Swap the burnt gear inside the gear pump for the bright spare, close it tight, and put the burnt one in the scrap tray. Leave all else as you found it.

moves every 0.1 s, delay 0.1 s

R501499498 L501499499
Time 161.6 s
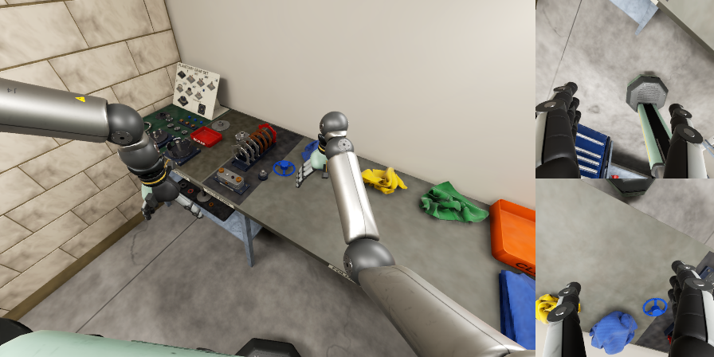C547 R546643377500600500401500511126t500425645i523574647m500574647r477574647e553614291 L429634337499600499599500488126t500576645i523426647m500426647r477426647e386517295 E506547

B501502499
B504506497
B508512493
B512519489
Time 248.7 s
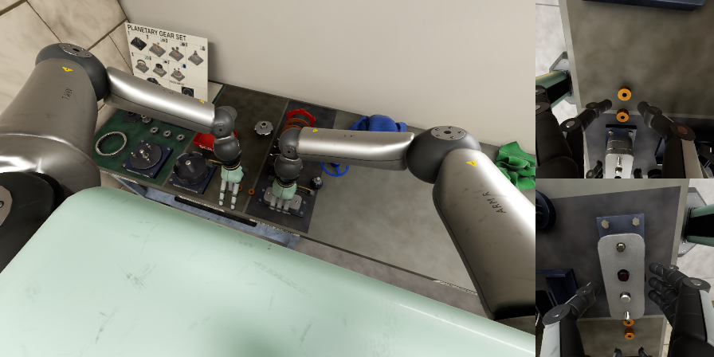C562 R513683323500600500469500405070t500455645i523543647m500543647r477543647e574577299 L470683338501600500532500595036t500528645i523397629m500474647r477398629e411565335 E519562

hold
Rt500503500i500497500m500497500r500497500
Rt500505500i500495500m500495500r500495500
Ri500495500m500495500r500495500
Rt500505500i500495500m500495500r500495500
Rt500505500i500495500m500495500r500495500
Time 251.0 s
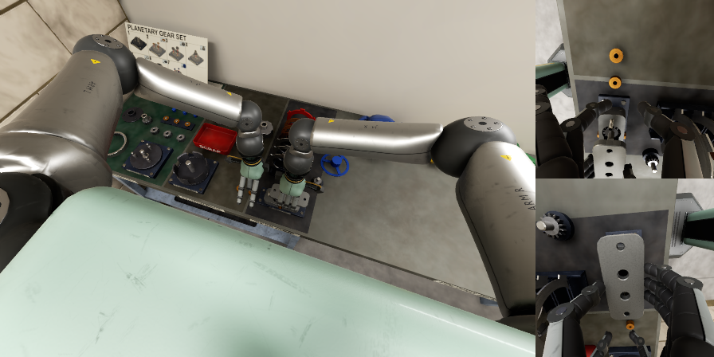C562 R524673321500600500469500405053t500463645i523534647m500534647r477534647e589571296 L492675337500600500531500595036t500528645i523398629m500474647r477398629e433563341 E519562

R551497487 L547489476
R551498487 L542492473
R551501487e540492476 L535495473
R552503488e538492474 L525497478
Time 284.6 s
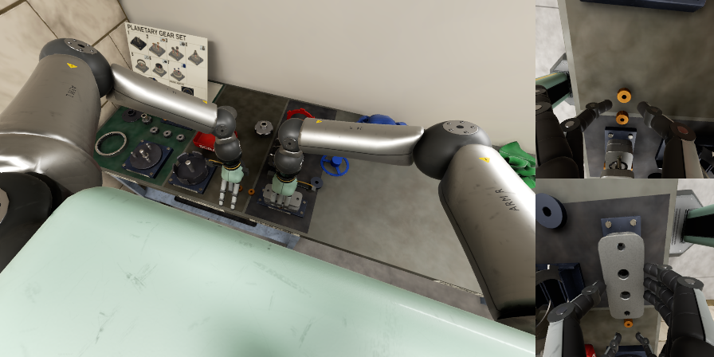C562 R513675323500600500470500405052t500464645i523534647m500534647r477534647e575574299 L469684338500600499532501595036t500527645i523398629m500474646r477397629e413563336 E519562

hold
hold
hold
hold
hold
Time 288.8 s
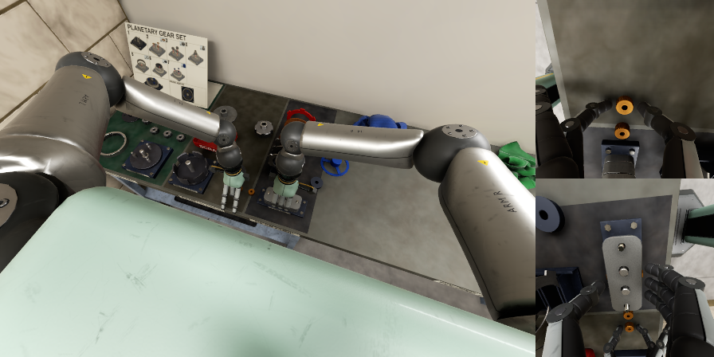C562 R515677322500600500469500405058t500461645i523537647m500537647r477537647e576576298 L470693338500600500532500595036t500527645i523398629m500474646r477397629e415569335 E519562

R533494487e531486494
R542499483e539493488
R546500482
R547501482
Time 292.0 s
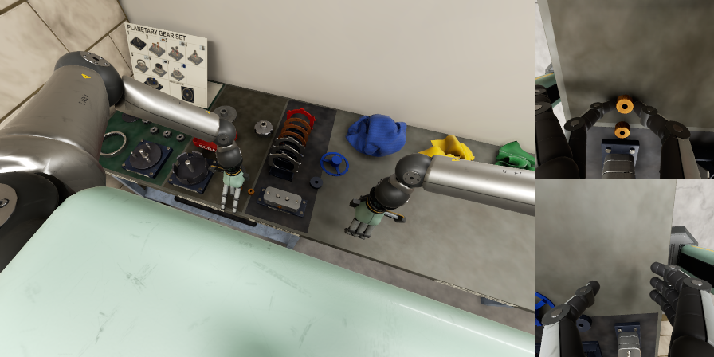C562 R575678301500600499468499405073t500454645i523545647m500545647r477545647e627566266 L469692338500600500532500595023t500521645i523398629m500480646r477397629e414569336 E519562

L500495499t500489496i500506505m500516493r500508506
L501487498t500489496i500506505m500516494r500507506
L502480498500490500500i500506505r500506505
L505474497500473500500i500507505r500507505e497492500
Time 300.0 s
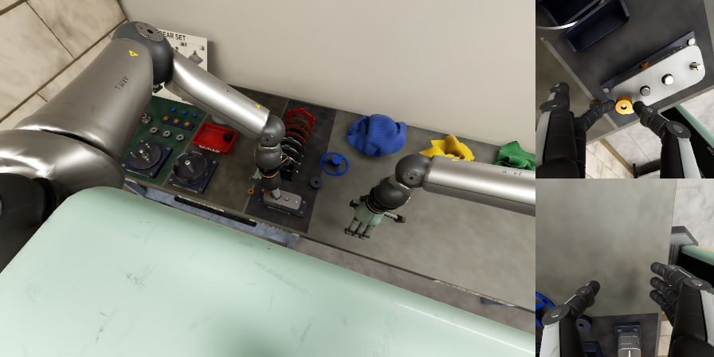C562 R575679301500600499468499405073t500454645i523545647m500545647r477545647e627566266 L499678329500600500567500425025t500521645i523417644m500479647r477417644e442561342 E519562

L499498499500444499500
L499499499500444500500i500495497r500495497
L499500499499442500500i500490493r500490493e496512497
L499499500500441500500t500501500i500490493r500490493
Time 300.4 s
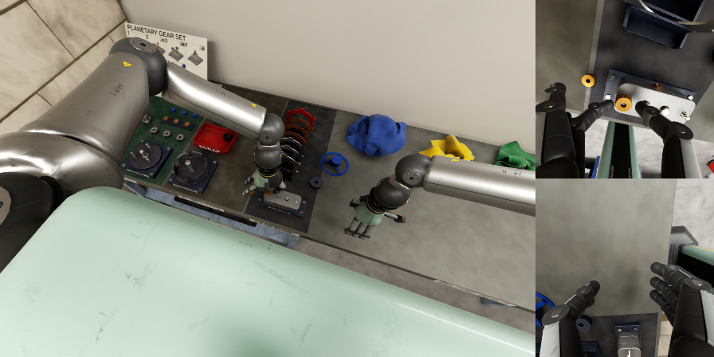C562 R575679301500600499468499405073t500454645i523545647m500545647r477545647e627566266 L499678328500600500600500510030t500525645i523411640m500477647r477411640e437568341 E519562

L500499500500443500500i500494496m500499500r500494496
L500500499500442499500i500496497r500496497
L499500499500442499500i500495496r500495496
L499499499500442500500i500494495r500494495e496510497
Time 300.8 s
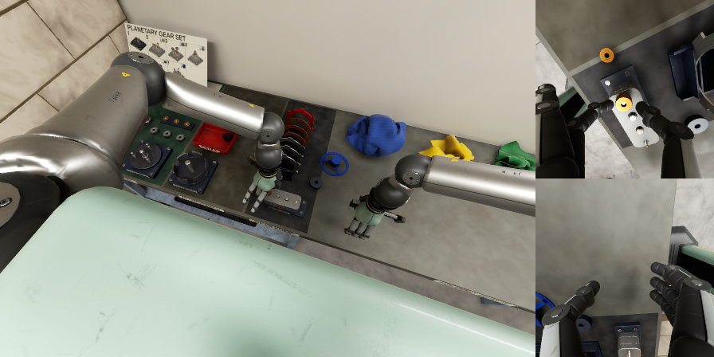C562 R575679301500600499468499405073t500454645i523545647m500545647r477545647e627566266 L499678329500600500558500582032t500525645i523403634m500476647r477403634e434574339 E519562

L499499499499442500500
L499499499499443500500i500497497r500497497
L500499499500442500500e498507498
L500499499500442500500e502499501
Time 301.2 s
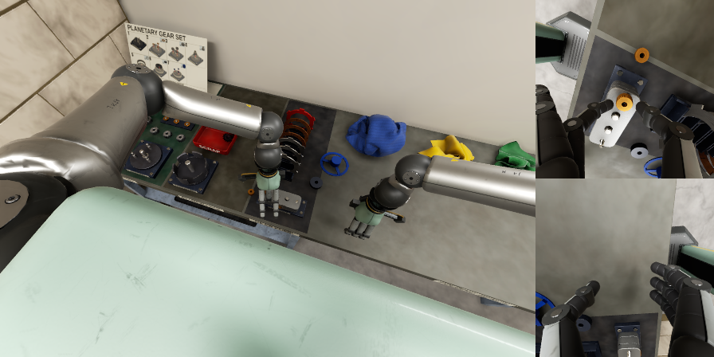C562 R575679301500600499468499405073t500454645i523545647m500545647r477545647e627566266 L499678329500600500476500597032t500525645i523399631m500476647r477399631e432578338 E519562

L500499499500442500500i500497497r500497497
L499499499500443499500e500499500
L499500499500441499500e501497501
L499500499500443500500
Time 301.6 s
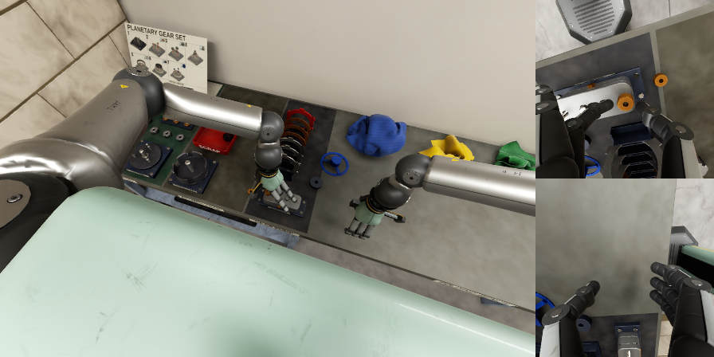C562 R575679301500600499468499405073t500454645i523545647m500545647r477545647e627566266 L499677329500600500411500545032t500525645i523400632m500476647r477400632e432577338 E519562

L499500499499442500500e502500500
L499501499499443499500
L500502499500442499500e499506498
L499503498500444500500e502502500
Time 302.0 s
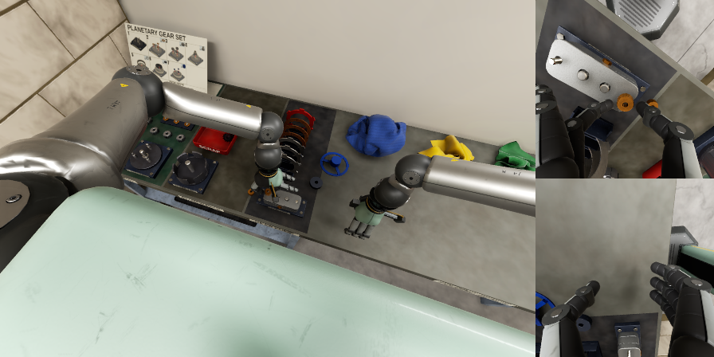C562 R575679301500600499468499405073t500454645i523545647m500545647r477545647e627566266 L499678329500600500408500461032t500525645i523400631m500476647r477400632e432579337 E519562

L500501500500454500500e503498501
L500501500500465500500
L499502498500480500500
hold
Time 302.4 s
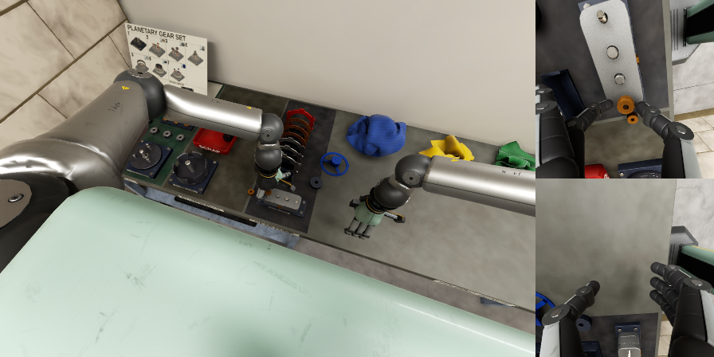C562 R575679301500600499468499405073t500454645i523545647m500545647r477545647e627566266 L499679329500600500444500417032t500525645i523400631m500476647r477400632e432579337 E519562

hold
L500499499t500499500i500497498m500502500r500497497
Lt500495500m500505500
hold
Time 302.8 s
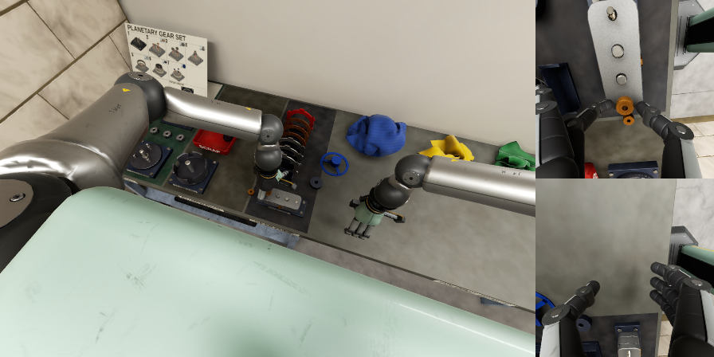C562 R575679301500600499468499405073t500454645i523545647m500545647r477545647e627566266 L499680329500600500449500414032t500525645i523399631m500476647r477400632e432580337 E519562

Lm500505500r500497497
Lm500505500
Lt500497499i500501501m500504498r500498498
Lt500494498i500506505m500509497r500501500
Lt500493498m500511496r500504503
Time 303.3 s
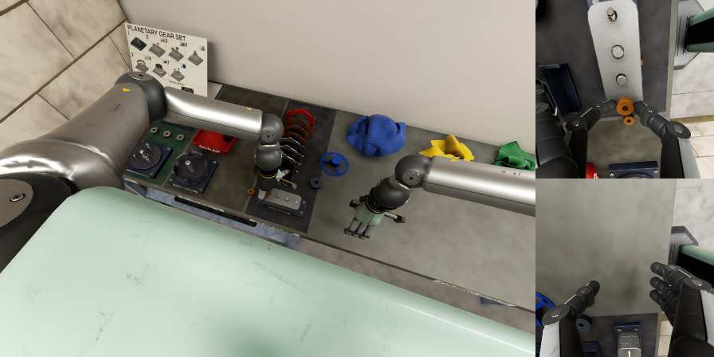C562 R575679301500600499468499405073t500454645i523545647m500545647r477545647e627566266 L499680329500600500449500414023t500522645i523398630m500481647r477401633e432580337 E519562

L499499499500502500500t500492497i500506505r500505504
L499499499500511500500t500492498i500506505r500504503
L499499499500524500500i500507505r500503502e502493503
L499499499500537500500i500507505m500511496
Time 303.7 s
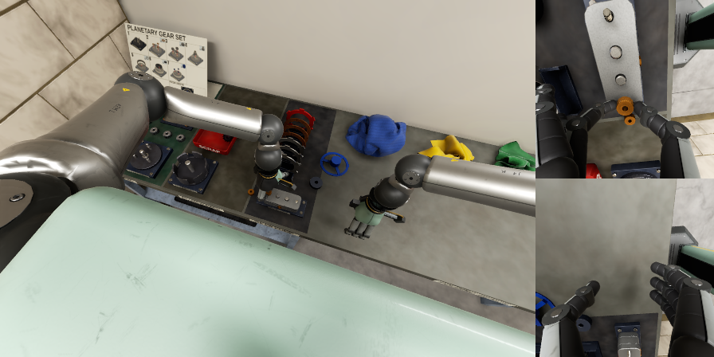C562 R575679301500600499468499405073t500454645i523545647m500545647r477545647e627566266 L499680328500600500443500418021t500521645i523404635m500482646r477408638e432579337 E519562

L499499499500546500500i500507504
L499499500500551500500i500507504r500499499e505489504
L500499500501551500500i500506504
L500499500501552500500i500507503
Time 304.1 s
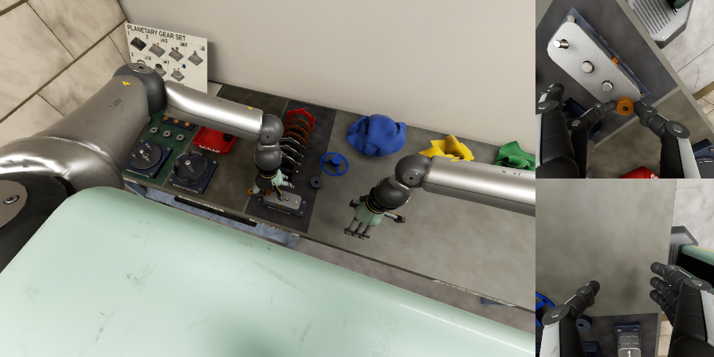C562 R575679301500600499468499405073t500454645i523545647m500545647r477545647e627566266 L499680328500600500403500477021t500521645i523414641m500482646r477414642e434574339 E519562

L500499500500552500500e506488504
L500499500500551500500i500502501
L500499500501552500500i500503501
L500499500501552500500e507486504
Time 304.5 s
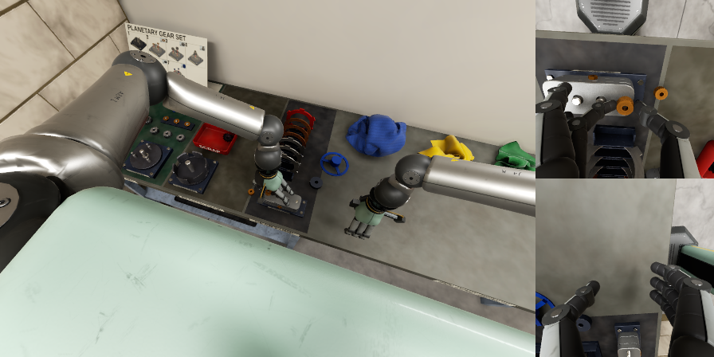C562 R575679301500600499468499405073t500454645i523545647m500545647r477545647e627566267 L499680329500600500410500543021t500521645i523420644m500482646r477415643e436570340 E519562

L500499500500551500500
L500499500500553500500
L501499500501551500500
L501499499501551500500e510486503
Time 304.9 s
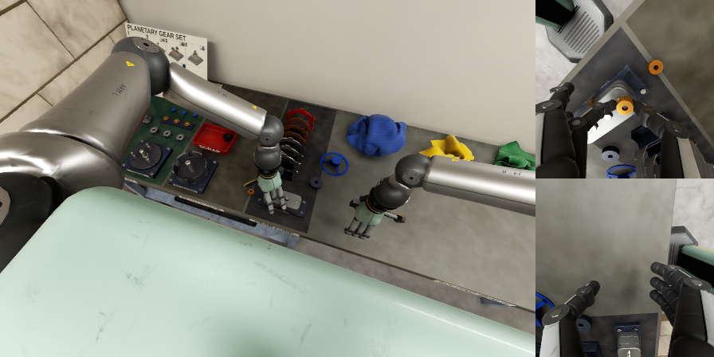C562 R575679301500600499468499405073t500454645i523545647m500545647r477545647e627566267 L498679329500600500475500597021t500521645i523422645m500482646r477415643e440564342 E519562

L501499499500552500500
L500499499500551500500
L500499499501551500500e504498500
L500499499501552500500
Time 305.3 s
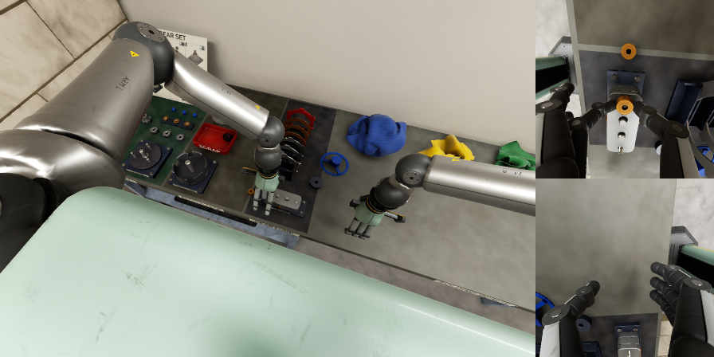C562 R575679301500600499468499405073t500454645i523545647m500545647r477545647e627566266 L499679329500600500541500591021t500520645i523422645m500482646r477415643e443560343 E519562

L500499499500552500500e501500500
L500499499500552500500
L500499499501551500500e498502500
L500499499501552500500
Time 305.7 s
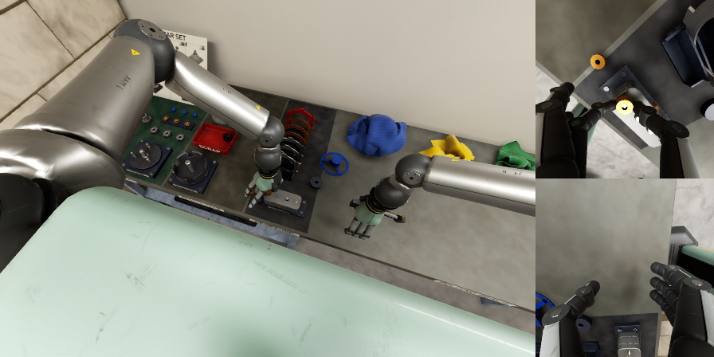C562 R575678301500600499468499405073t500454645i523545647m500545647r477545647e627566266 L499679329500600500596500527021t500520645i523422645m500482646r477415643e444559343 E519562

L500499499500551500500e498502500
L500499499500551500500
L500499499501552500500e500500500
L500499499501553500500e500500500
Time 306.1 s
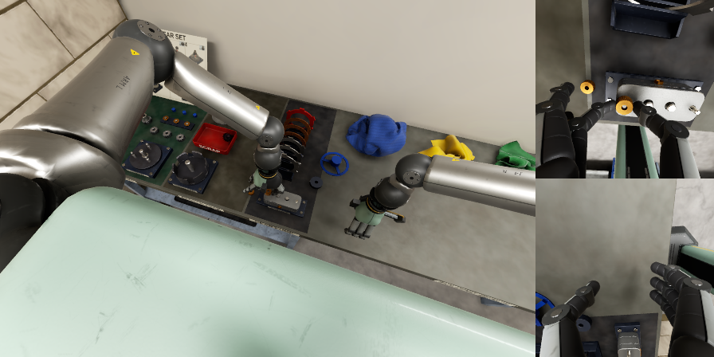C562 R575678301500600499468499405073t500454645i523545647m500545647r477545647e627566266 L499679329500600500588500453021t500520645i523422645m500481646r477415643e444559343 E519562

L500499499500550500500
L500499499500542500500
L500499499500531500500
L500499499500518500500t500495498m500510497
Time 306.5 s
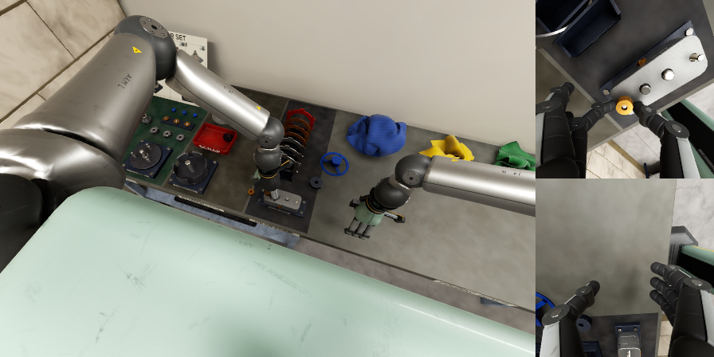C562 R575679301500600499468499405073t500454645i523545647m500545647r477545647e627566266 L499680329500600500545500411021t500520645i523422645m500481646r477415643e445558343 E519562

Lt500496498i500499500m500509497
Lt500495498m500510497
Lt500494498m500511497
Lt500495498m500509497r500496498
L500499499500499500500t500498499m500503499r500499499
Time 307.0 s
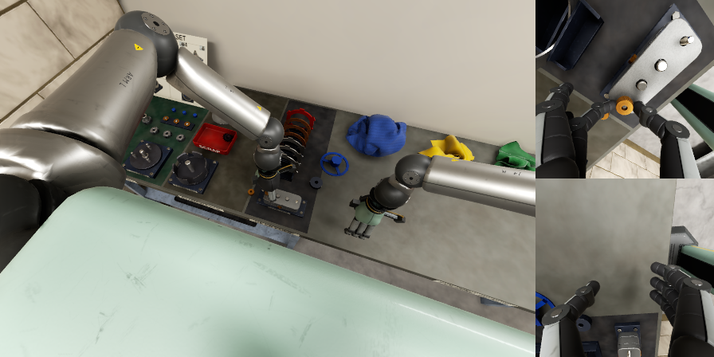C562 R575679301500600499468499405073t500454645i523545647m500545647r477545647e627566266 L499680329500600500530500405021t500520645i523421645m500481646r477415643e446557343 E519562

L500499499500497500500t500501500m500499500r500501500
L500498499500492500500r500501501
L500497499500484500500t500501500m500499500r500503502
L499497499500471500500t500501500
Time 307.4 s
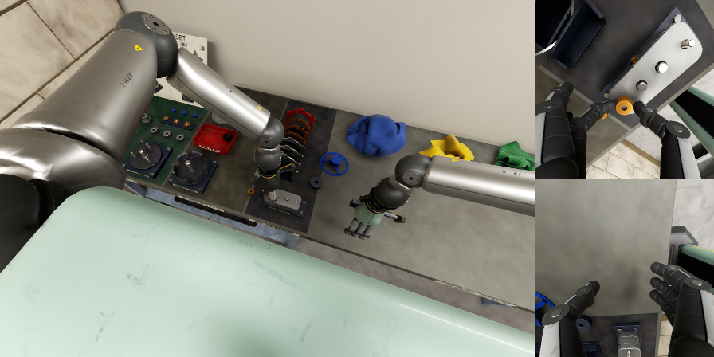C562 R575679301500600499468499405073t500454645i523545647m500545647r477545647e627566266 L499679329500600500538500408024t500521645i523421645m500479647r477415642e445557343 E519562

L499497499500460500500t500504500i500496498m500497500r500497498
L498497499500451500500
L499497499500445500500
L499498499500443500500i500491495r500492495
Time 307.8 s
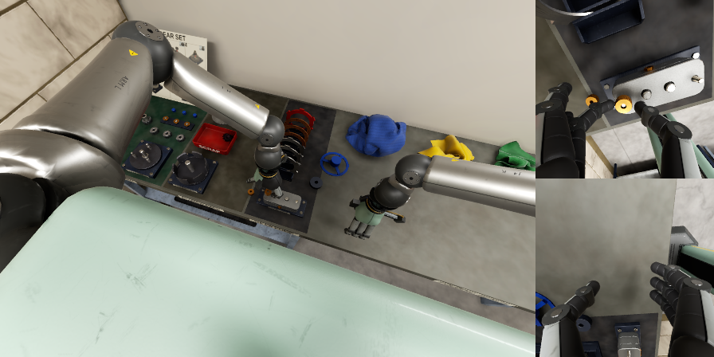C562 R575679301500600499468499405073t500454645i523545647m500545647r477545647e627566266 L499678329500600500586500449030t500524645i523418643m500477647r477414642e441562342 E519562

L500499499500443500500i500487492r500489492e494512498
L500499500500443499500i500487491
L499499499500443499500i500488491r500492494
L499499499500443500500i500491493r500494495
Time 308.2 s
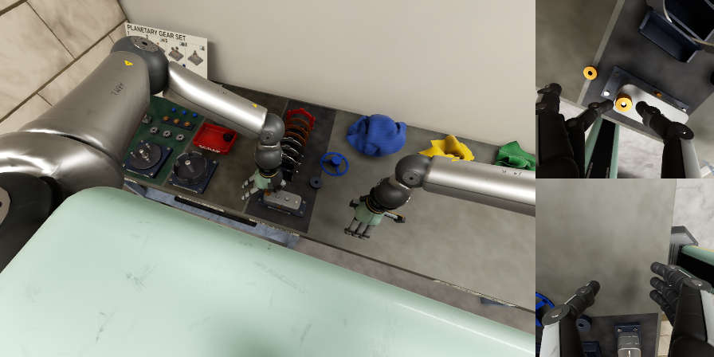C562 R575679301500600499468499405073t500454645i523545647m500545647r477545647e627566266 L499678329500600500598500521031t500525645i523408637m500476647r477405635e438566341 E519562

L499500499500442500500r500495496e496512497
L499500499499441500500i500496497
L499499499499443500500r500498498
L500499500500443499500
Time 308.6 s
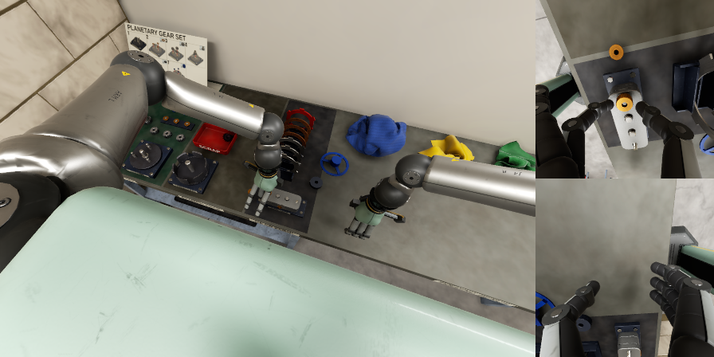C562 R575679301500600499468499405073t500454645i523545647m500545647r477545647e627566266 L499678329500600500538500592031t500525645i523398629m500476647r477398630e434573339 E519562

L499500499500443500500e497510497
L499500499500442500500r500498498
L500499500500443500500r500497497
L499499499500442500500e500502499
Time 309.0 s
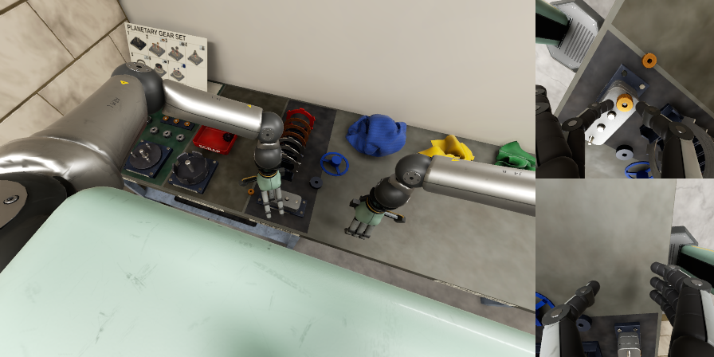C562 R575679301500600499468499405073t500454645i523545647m500545647r477545647e627566266 L499678329500600500456500590031t500525645i523397629m500476647r477400631e432578338 E519562

L500499499500442499500e501497501
L500499499500443499500
L499500499499442500500e501501500
L499500499499443500500e502498501
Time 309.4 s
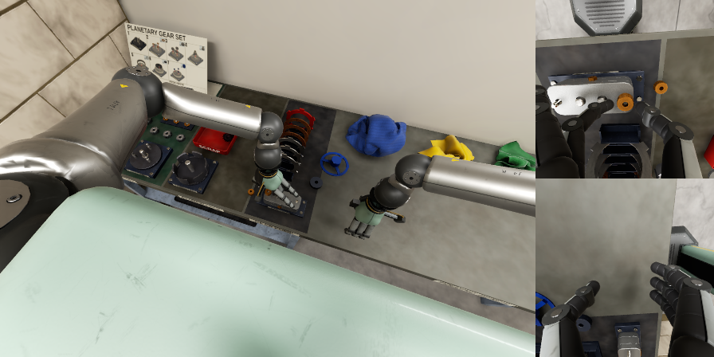C562 R575679301500600499468499405073t500454645i523545647m500545647r477545647e627566266 L499678329500600500406500534031t500525645i523397629m500476647r477400631e432578338 E519562

L500501499500442500500e501501500
L499502498500442500500e501501500
L500502499500444499500
L500502499500453499500
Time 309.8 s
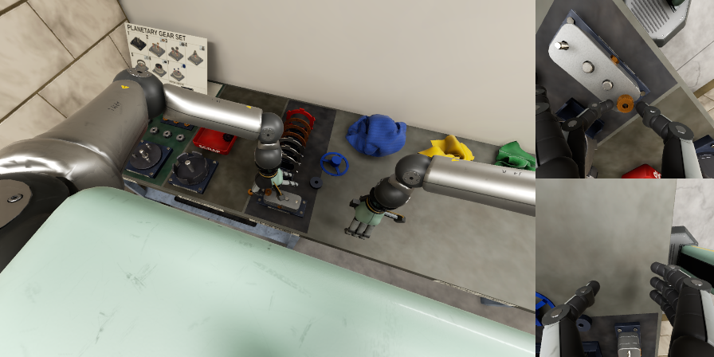C562 R575679301500600499468499405073t500454645i523545647m500545647r477545647e627566266 L499679329500600500412500452031t500525645i523397629m500476647r477400631e432578338 E519562

L499502499500465500500
L499501499500481500500
hold
hold
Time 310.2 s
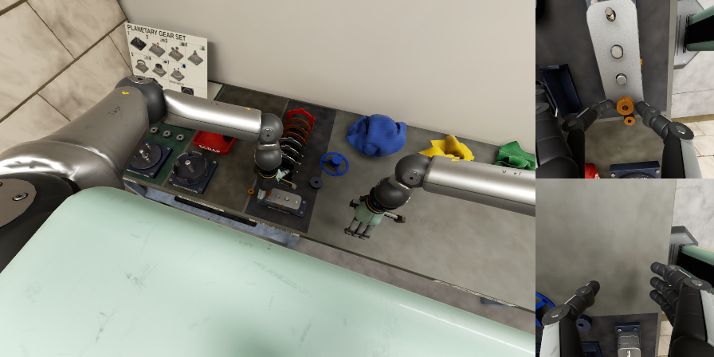C562 R575679301500600499468499405073t500454645i523545647m500545647r477545647e627566266 L499680329500600500449500414031t500525645i523397629m500476647r477400631e431581336 E519562

L499499499500500500500
hold
Lt500499500m500502500r500498498
Lt500496500m500506500
hold
Lt500496500m500506500
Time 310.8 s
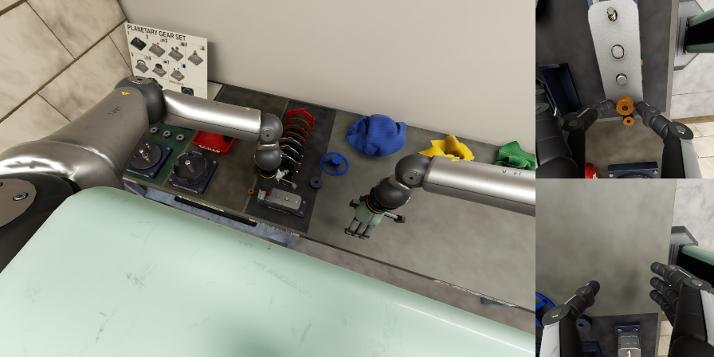C562 R575679301500600499468499405073t500454645i523545647m500545647r477545647e627566266 L499680329500600500449500414029t500524645i523397629m500478647r477400632e431581336 E519562

Lt500496500m500501499
Lt500499500m500504499
Lt500496499i500503503m500509497r500499499
Lt500493497i500506505m500513495r500503502
L500499499500502500500i500506505m500512496r500506505e502496502
L499499499500512500500t500492498i500506505m500512496r500506505
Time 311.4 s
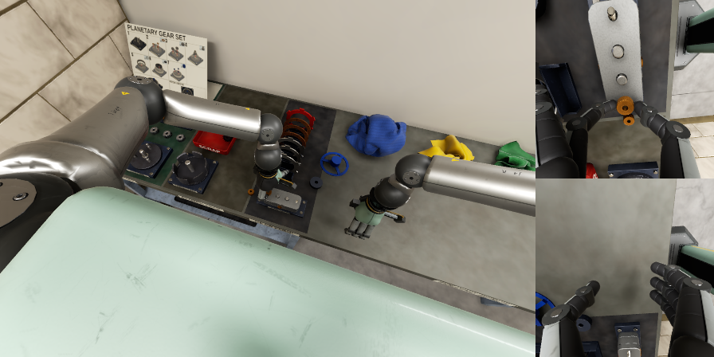C562 R575679301500600499468499405073t500454645i523545647m500545647r477545647e627566266 L499680329500600500449500414022t500521645i523399631m500482647r477402633e431581336 E519562

L499499499500524500500t500493498i500506505r500504503
L499499499501537500500i500506505r500504502
L499499499501546500500i500507505r500503502
L499499499500551500500e506488505
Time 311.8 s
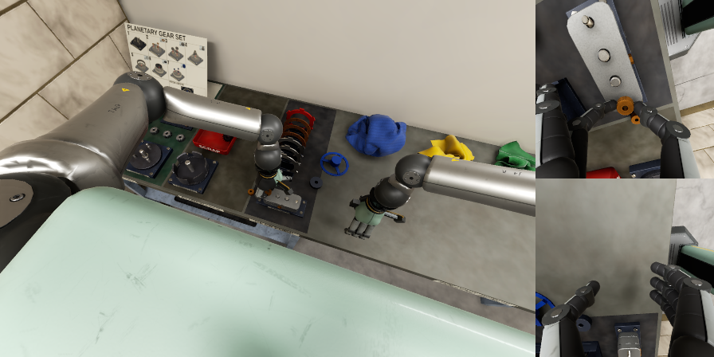C562 R575679301500600499468499405073t500454645i523545647m500545647r477545647e627566266 L499680329500600500418500442021t500521645i523407638m500482646r477410639e432578338 E519562

L499499500500552500500r500505503
L500499500501552500500i500502501r500504502
L500499500501552500500
L500499500501552501500i500502501r500503501e508488504
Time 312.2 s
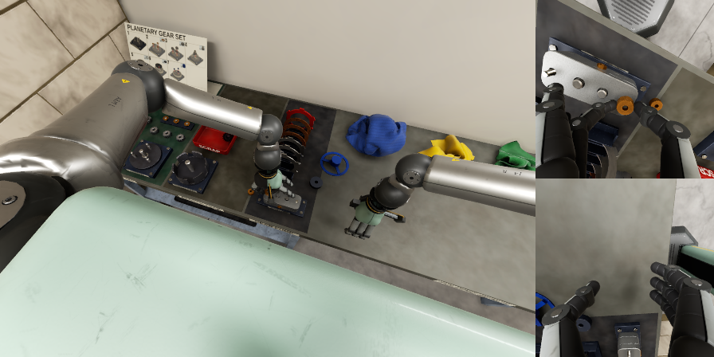C562 R575678301500600499468499405073t500454645i523545647m500545647r477545647e627566266 L499679329500600500401500515021t500521645i523412641m500482646r477415642e434574339 E519562

L500499500500552501500i500503502r500504502
L500500500500552500500i500504502r500505502e508487504
L500499500500551500500r500505502
L500499500501551500500
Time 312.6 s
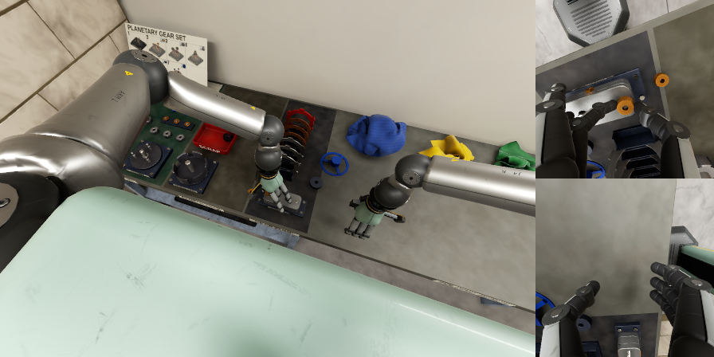C562 R575679301500600499468499405073t500454645i523545647m500545647r477545647e627566267 L499680329500600500433500574021t500521645i523415642m500482646r477418643e437570341 E519562

L500500500501551500500i500502501r500503501
L500499500501552500500i500503501e510486503
L501499500500552500500
L501499500500552500500
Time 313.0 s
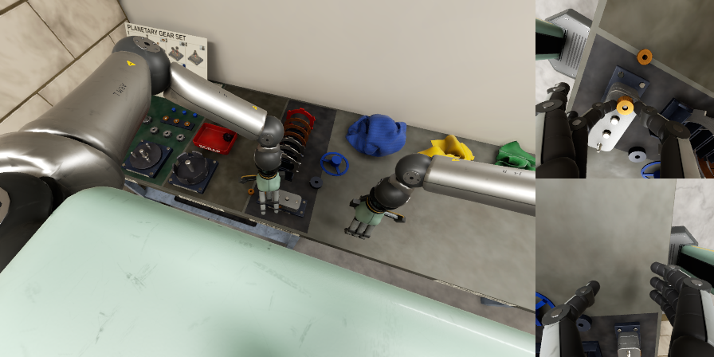C562 R575678301500600499468499405073t500454645i523545647m500545647r477545647e627566267 L499679329500600500512500599022t500521645i523419644m500482647r477422645e441563342 E519562

L501499500500553500500i500503501
L501499499501553500500e505494501
L501499499501552500500
L501500499500551500500e502500500
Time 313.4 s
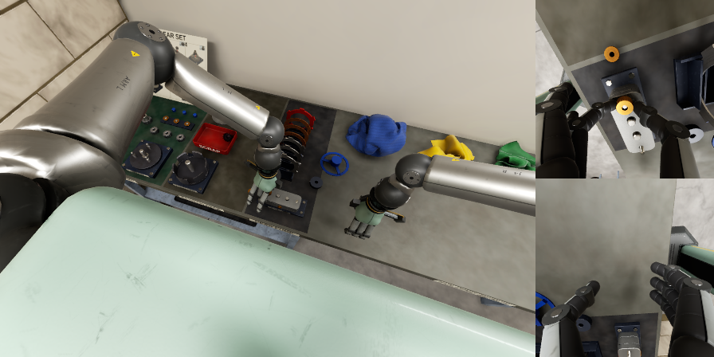C562 R575679301500600499468499405073t500454645i523545647m500545647r477545647e627566266 L498680329500600500572500569022t500521645i523421645m500482647r477423645e443560343 E519562

L501500499500551500500e500501500
L501499499500552499500e498501500
L501499498500552500500e501501500
L501499498501551500500e499502500
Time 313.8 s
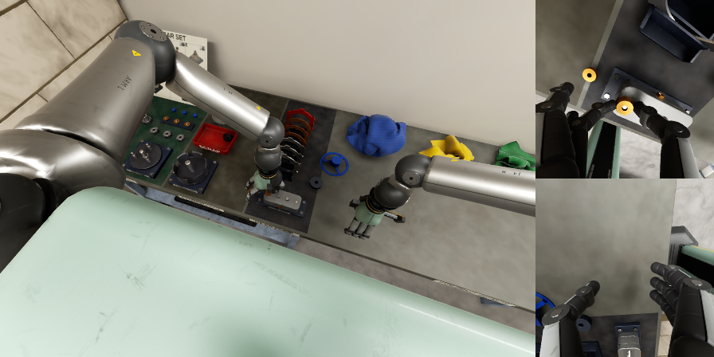C562 R575679301500600499468499405073t500454645i523545647m500545647r477545647e627566266 L499680329500600500599500490021t500521645i523422645m500482647r477423645e444560343 E519562

L501500498501552500500e501501500
L500500498500552500500
L500499498500550500500e500500500
L500499498500542500500
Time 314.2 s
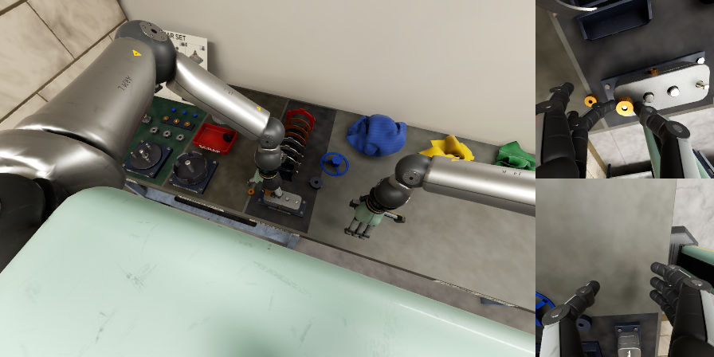C562 R575679301500600499468499405073t500454645i523545647m500545647r477545647e627566266 L499680329500600500571500430021t500520645i523422645m500482647r477423645e444559343 E519562

L500500498500533500500
L500499498500518500500
hold
hold
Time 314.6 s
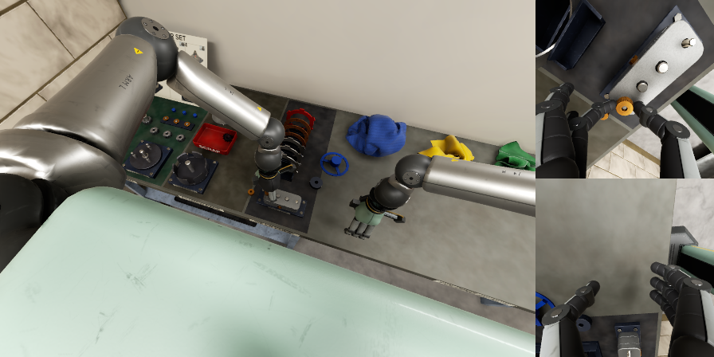C562 R575679301500600499468499405073t500454645i523545647m500545647r477545647e627566266 L499680329500600500530500405021t500520645i523422645m500482647r477423645e445558343 E519562

L499499499500498500500t500495498m500510497
L499499499500496500500t500498499m500503499
L500498499500491500500t500501500m500499500
L500498499500485499500
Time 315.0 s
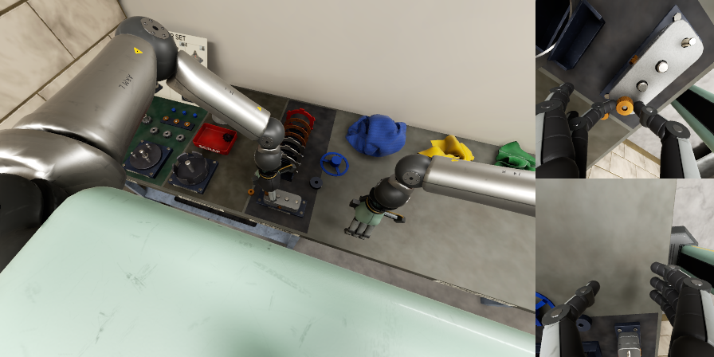C562 R575679301500600499468499405073t500454645i523545647m500545647r477545647e627566266 L499680329500600500534500406023t500521645i523422645m500481647r477423645e445559343 E519562

L499497499500472499500t500501500
L499496499500459500500t500502500m500499500
L499496499499450500500t500504500i500498499m500497500r500498499
L499497499499445500500t500503500m500496499
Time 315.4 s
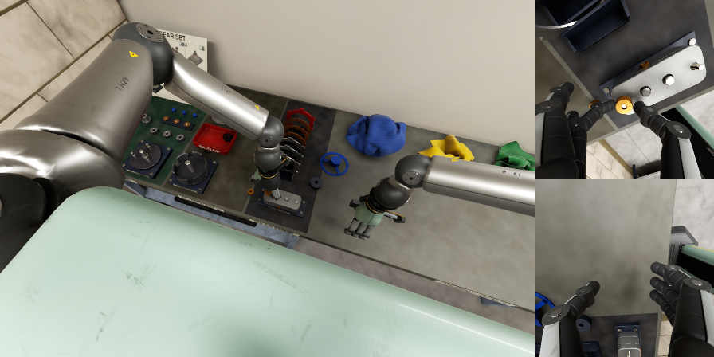C562 R575679301500600499468499405073t500454645i523545647m500545647r477545647e627566266 L499679329500600500573500432026t500522645i523422645m500479647r477423645e441562342 E519562

L499498499500442500500
L499499500500443500500t500501500i500489495m500498500r500490495
L500500499500443499500t500501500i500486492r500484491
L499500499500443500500i500486492m500501500e496512497
